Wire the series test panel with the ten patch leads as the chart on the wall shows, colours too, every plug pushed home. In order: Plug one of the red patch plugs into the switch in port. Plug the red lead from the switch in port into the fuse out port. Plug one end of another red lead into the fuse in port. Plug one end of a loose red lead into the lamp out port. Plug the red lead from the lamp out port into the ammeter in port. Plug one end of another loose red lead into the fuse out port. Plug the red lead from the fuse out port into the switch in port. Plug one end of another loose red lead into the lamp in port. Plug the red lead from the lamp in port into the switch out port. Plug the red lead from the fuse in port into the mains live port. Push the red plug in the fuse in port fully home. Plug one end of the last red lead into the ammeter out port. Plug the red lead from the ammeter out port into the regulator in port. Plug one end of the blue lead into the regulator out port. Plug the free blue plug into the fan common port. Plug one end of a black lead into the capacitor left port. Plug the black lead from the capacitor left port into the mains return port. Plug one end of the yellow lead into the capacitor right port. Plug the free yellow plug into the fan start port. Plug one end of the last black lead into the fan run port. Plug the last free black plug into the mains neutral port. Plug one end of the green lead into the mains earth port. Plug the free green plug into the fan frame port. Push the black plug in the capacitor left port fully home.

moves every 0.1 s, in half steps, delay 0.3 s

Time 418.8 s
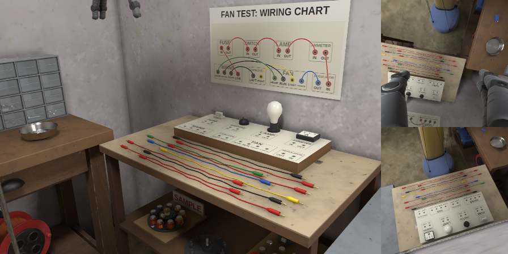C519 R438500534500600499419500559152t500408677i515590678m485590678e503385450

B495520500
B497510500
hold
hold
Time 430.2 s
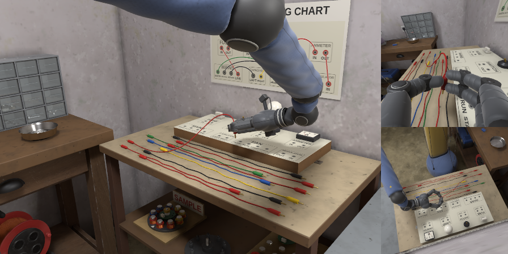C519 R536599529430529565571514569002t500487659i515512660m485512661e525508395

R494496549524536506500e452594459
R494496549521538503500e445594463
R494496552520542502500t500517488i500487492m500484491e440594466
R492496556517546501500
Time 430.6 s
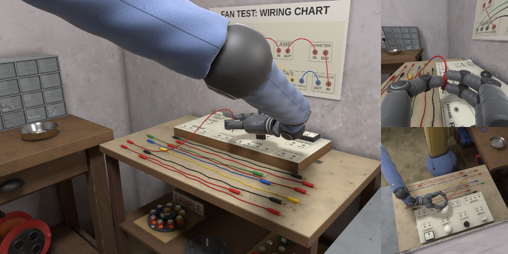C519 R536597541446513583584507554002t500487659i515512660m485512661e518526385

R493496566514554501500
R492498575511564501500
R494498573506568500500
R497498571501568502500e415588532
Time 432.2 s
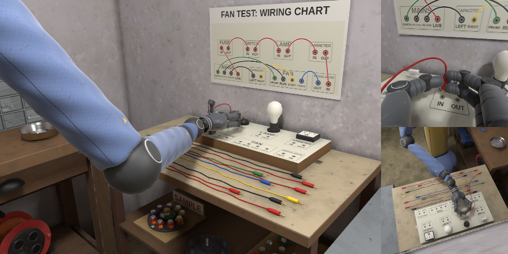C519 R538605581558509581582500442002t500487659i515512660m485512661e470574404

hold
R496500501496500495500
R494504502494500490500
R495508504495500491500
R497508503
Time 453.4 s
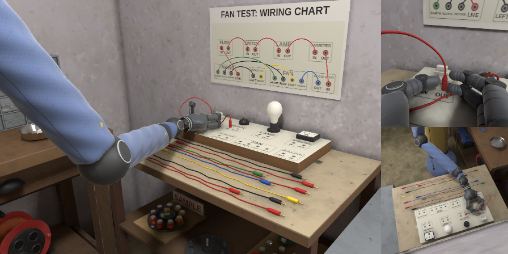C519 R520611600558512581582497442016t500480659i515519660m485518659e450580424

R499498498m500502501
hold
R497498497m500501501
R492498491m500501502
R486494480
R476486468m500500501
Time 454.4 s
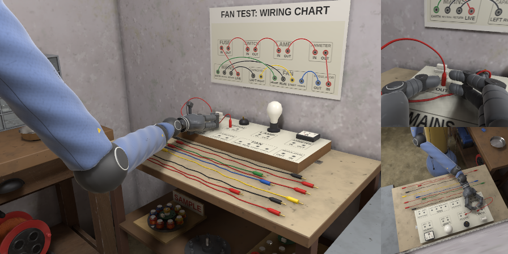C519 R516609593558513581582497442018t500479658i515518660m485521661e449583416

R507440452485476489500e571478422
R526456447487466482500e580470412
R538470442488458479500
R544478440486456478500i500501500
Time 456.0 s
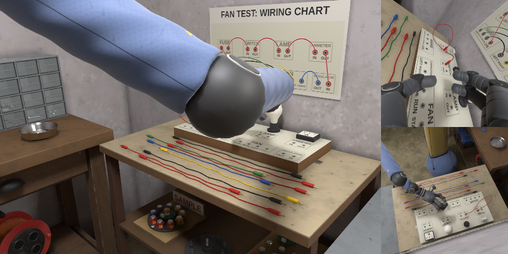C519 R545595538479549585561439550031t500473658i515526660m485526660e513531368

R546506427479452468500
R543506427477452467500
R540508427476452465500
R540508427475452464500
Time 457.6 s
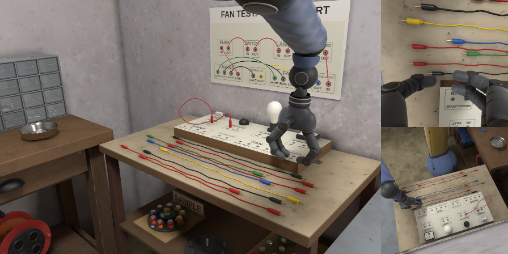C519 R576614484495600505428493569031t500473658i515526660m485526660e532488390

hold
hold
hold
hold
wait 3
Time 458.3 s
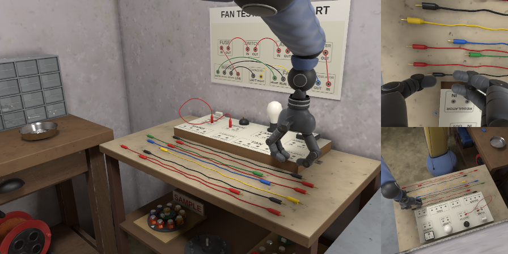C519 R576615484495600504428494569031t500473658i515526660m485526660e532489390

R466514500500494500500
R440532500500488500500
R456536500
R484530500
R496526498500498500500
R497518500
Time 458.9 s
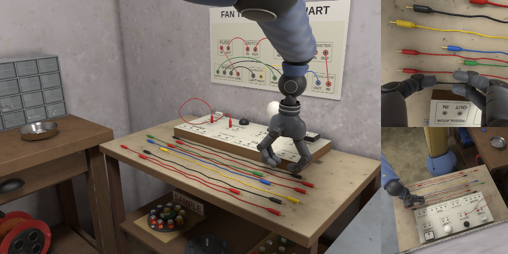C519 R568621484495600504424494565031t500473658i515526660m485526660e531492389

R497510500
R499504498
R500500497
R504498492
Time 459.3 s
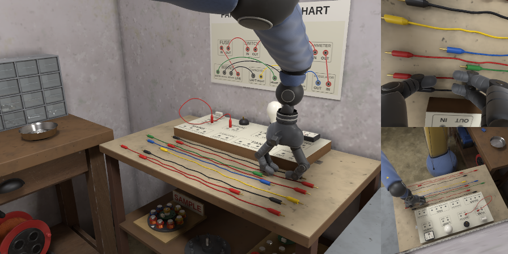C519 R568626484495600504423494564031t500473658i515526660m485526660e530494390

R510496487
R516496482t500500501
R519498479
R519496479
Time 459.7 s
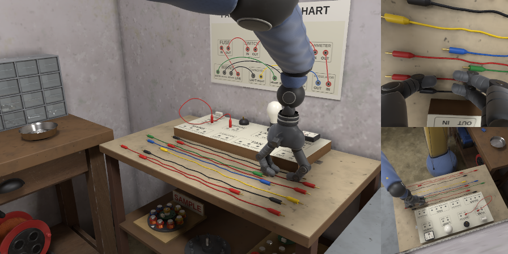C519 R569626482495600504423494564030t500473658i515526660m485526660e530494390

R511490488
R502484496
R497470500
R494458500500502497500
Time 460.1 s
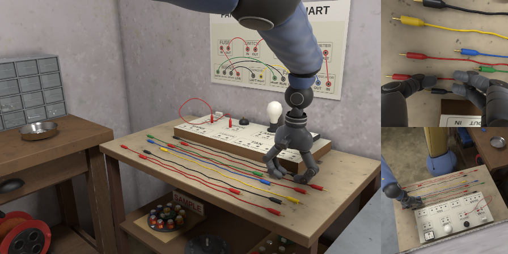C519 R574626479495600504423494564030t500473659i515526660m485526660e530494388

R492460499496508483500t500502499i500498500m500498500e506480492
R486470499490516466500t500500499i500499500m500499500
R483474499491520455500t500502498i500498499m500498499
R483476499493522448500t500500501i500499500m500499500
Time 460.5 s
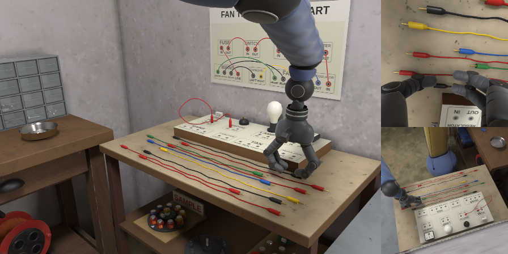C519 R573619479501600503425499566030t500473659i515526660m485526660e532490384

R484476503498524447500t500500501i500500501
R484478503502524443500i500500501m500500501
R487478500509524443500
R490478498516524445500
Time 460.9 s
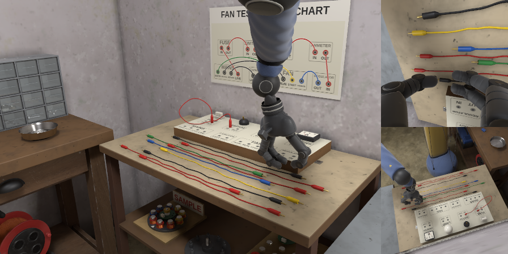C519 R571615478532595496439524576027t500474658i515524660m485524660e532488382

R495480497523524447500e493530516
R499480498531522450500e492528509
R505480496541520458500e496516483
R509484495545516467500e502494465
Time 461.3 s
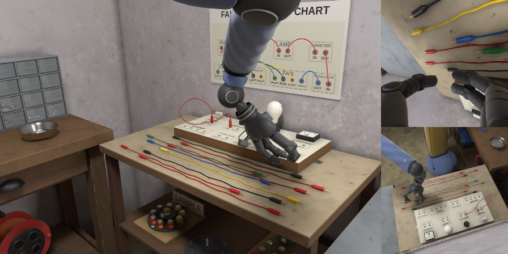C519 R571610478566575495468535588028t500474659i515524661m485524660e531492385

R513486494546512480500e511462460
R515488493543508492500e518436462
R518490493545504504500e516420460
R520492493548502514500e513420453
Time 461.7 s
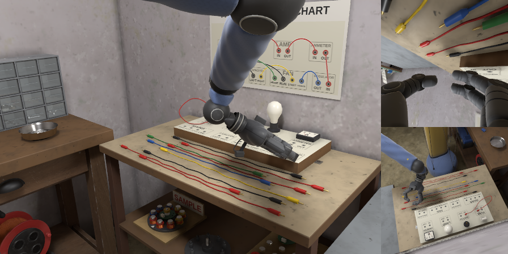C519 R574605478585553505490507599028t500474659i515524661m485524660e531493380

R526492491549502527500e506436432
R531494490546502537500e497460416
R531498490543502545500e492474416
R529500488537504550500e491480427
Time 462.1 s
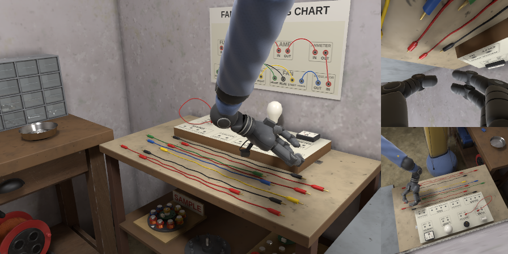C519 R579605477580557519497472596028t500474659i515524661m485524660e533479369

R529502488527506553500e493482448
R528504487519506557500e497484474
R524506485509510558500
R521508485499514558500
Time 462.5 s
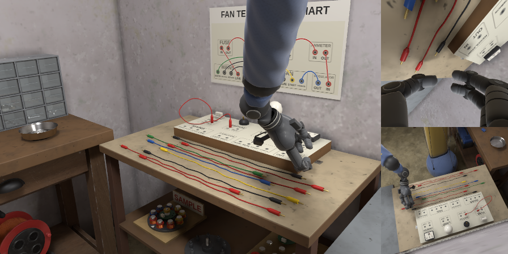C519 R585606475561572532513451586028t500474659i515524661m485524660e532476356

R517510483486518558500
R511512483475520555500
R504510483465520545500
R497510484457520536500
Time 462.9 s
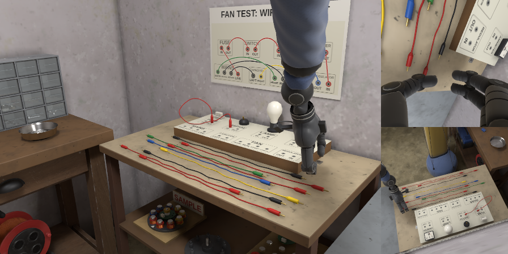C519 R590610471525592529545463581028t500474659i515524661m485524660e533473359

R493508488457518523500
R489506491461514512500
R491504492470510507500
R492500496478508502500
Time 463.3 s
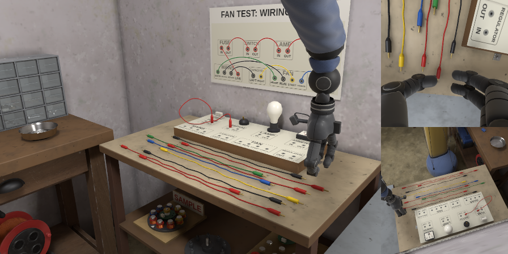C519 R590613467501600500563499578028t500474659i515524661m485524660e534475386

R495500497484504500500
hold
R494498500
R496498498497502500500
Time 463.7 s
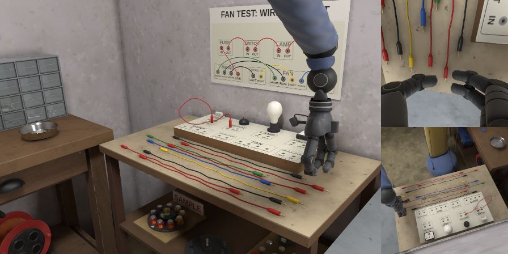C519 R589615465498599484567514573028t500474659i515524661m485524660e533477402

hold
hold
hold
R497518500500502500500t500504500i500496500m500496500
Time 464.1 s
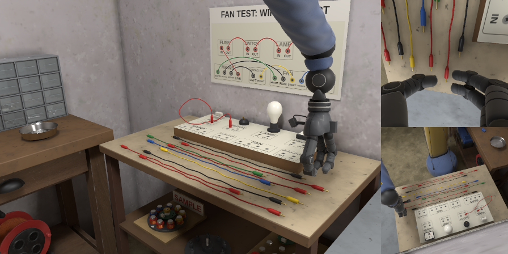C519 R589615465498598482567515572028t500474659i515524661m485524660e532478404

R497538500502504499500t500505500i500494500m500495500
R496538498t500505500m500495500
R496526498t500504500i500495500m500495500
R497518500t500503500
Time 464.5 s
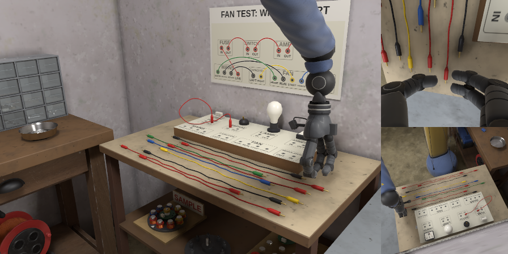C519 R589618465497598482568515572025t500476659i515523661m485523660e532479405

R497516500t500498499i500499499m500499499
R496510498t500502498i500496498m500496498
R496506498t500502500i500499500m500499500
R496502498t500504499i500497499m500497499
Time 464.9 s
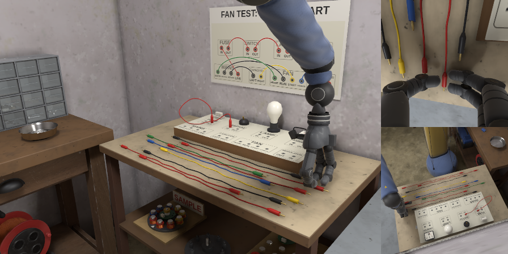C519 R589626465497598482569515571014t500480659i515517660m485517660e530485407

R496500498t500506497i500496498m500495498
Rt500500501i500502501m500501500
Rt500502501i500498502m500498501
Rt500498502i500498502m500502501
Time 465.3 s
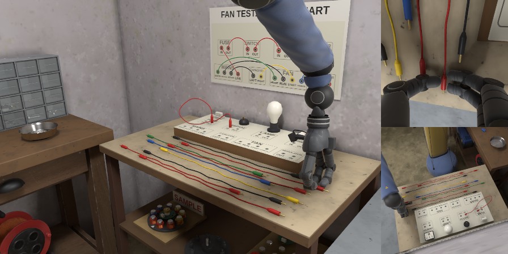C519 R589627465498598482569514571008t500483657i515514658m485514659e530486407

Ri500498502m500501501
Ri500497501
R496500498t500499500i500497501
Ri500497501
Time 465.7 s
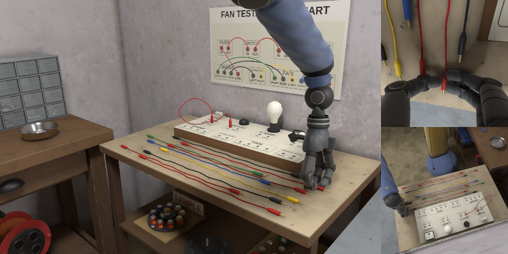C519 R589627465498598482569514571006t500484658i515511659m485514660e530486407

Rt500504498i500500501m500498499
Rt500510495i500496498m500493497
Rt500516491i500491495m500488494
Rt500516491i500489493m500487493
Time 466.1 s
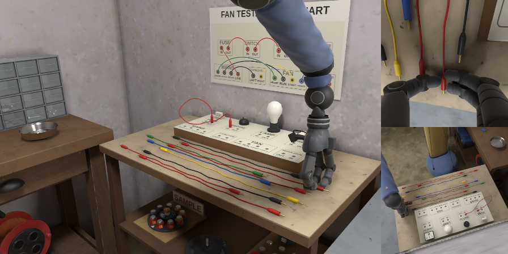C519 R589627466498598483569514571006t500483658i515508659m485515660e530486408

Rt500516491i500488493
Rm500487493
hold
R497500497i500487493
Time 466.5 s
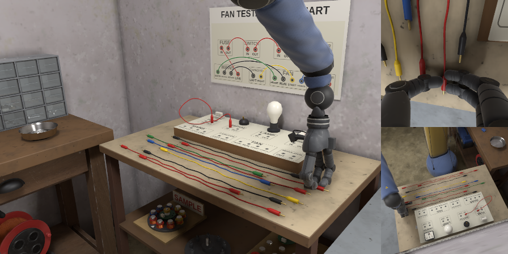C519 R589627465498598483569514571003t500486657i515509659m485513659e530486408

hold
hold
hold
hold
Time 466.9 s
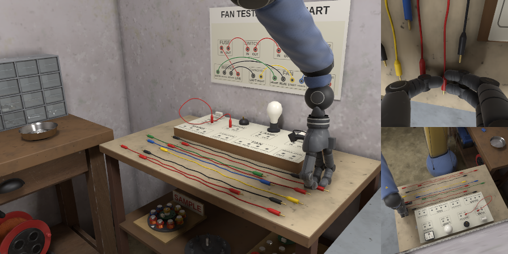C519 R589627465498598483569514571003t500486658i515509659m485513659e530486407

hold
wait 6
R497494497
R497486497
R496474498t500515491m500487494
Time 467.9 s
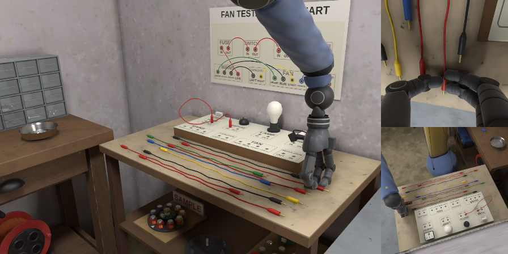C519 R589627465498598483569514571003t500486658i515509659m485513659e530486407

R494462500500498500500t500512493i500490494m500489495
R491450508506482500500e507468484
R484444516514464501500
R478446524521450500500t500513492i500489494
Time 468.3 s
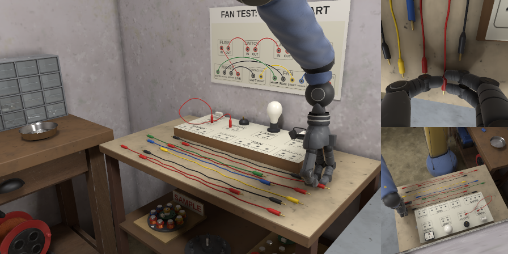C519 R589622465498598482568514572002t500486658i515509660m485513660e531483405

R473456530526442499500t500515491i500488493m500487493
R468464537529436497500t500516490i500487492m500486492
R465468542529436494500i500486492m500485492e503478435
R461470543528436490500t500517490
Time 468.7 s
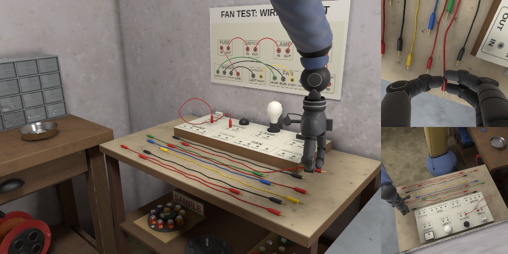C519 R586613470501600494544505590002t500487658i515509660m485513660e534475394

R459474545527436485500t500517489
R456476547527438482500
R453478550527438480500
R452480551526440475500e498496463
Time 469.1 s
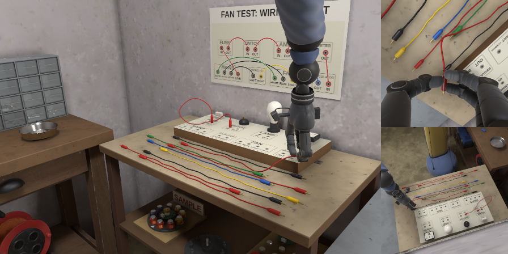C519 R577606481506598519489482598001t500487659i515508661m485513661e535468376

R450482552524442472500
R447482555523444468500
R445484556523444465500
R445486559520446462500
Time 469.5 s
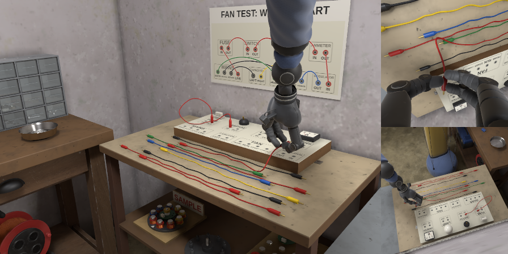C519 R567602493509591539443472578001t500487659i515508661m485513661e534467367

R445486562521450459500e500512506
R442488564518452456500
R441488563517454455500
R440490566514458452500
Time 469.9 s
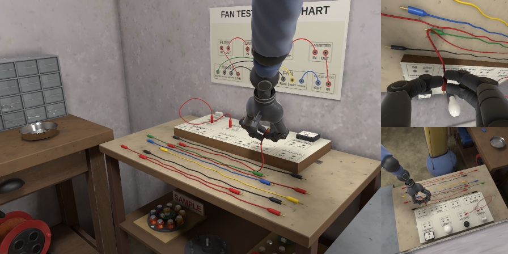C519 R555599507514581557411484543001t500487659i515508661m485513661e534468365

R442490567512460448500e502518540
R440490569510462447500e502516553
R441490570509464445500
R438492573506468445500
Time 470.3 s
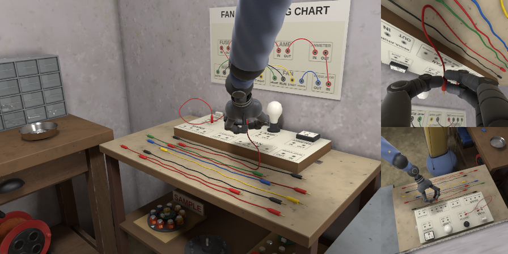C519 R543597521520569570402517511001t500487659i515508661m485513661e534471372

R441492573505470444500e494548558
R444492576502472441500e491548567
R447494573498476439500
R446494576495480439500e485542588
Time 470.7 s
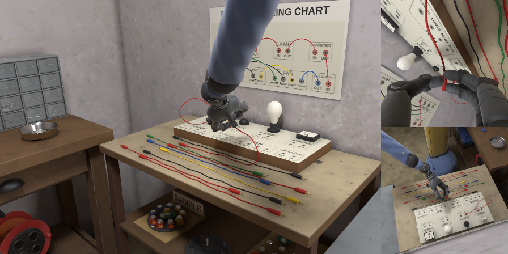C519 R531594538526556579417555488001t500487659i515508661m485513661e534477385

R448494578493482438500e480550588
R451494578489486437500e476538596
R455496577486488436500e470544598
R459496576483490436500e465534605
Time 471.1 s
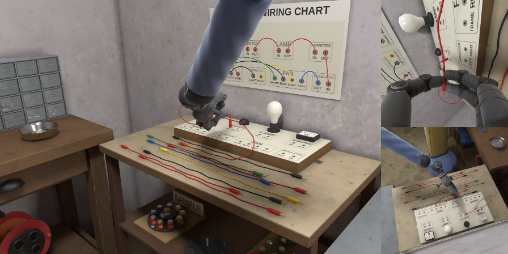C519 R520593555536545582454585474001t500487659i515508661m485513661e531485404

R464496575480492436500e461530609
R466498575476496437500e455526608
R474502572474500438500
R480502572471502438500
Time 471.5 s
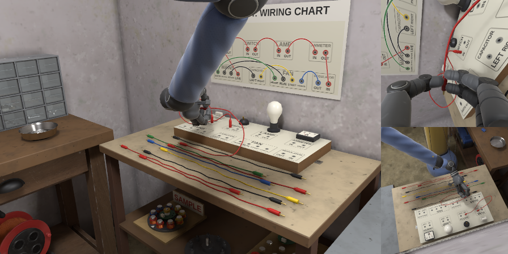C519 R513593570546536581496592461001t500487659i515508661m485513661e526490421

R484502571466504437500
R491502567464506439500
R497506562463508440500
R505512559460512443500
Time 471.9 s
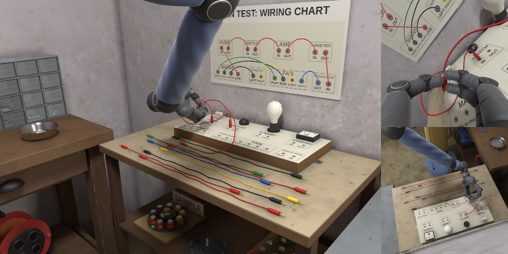C519 R508594587562526574542569441001t500487659i515508661m485513661e511490454

R510516552461514447500
R512520539466512456500
R512524529472510466500
R510522518479508478500
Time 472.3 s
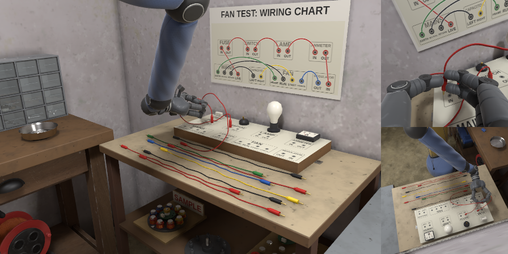C519 R510597600576515563559526423001t500487659i515508661m485513661e496494473

R504520507487506487500
R503512503t500516490
R500508500497500497500t500513492i500489494m500488494
hold
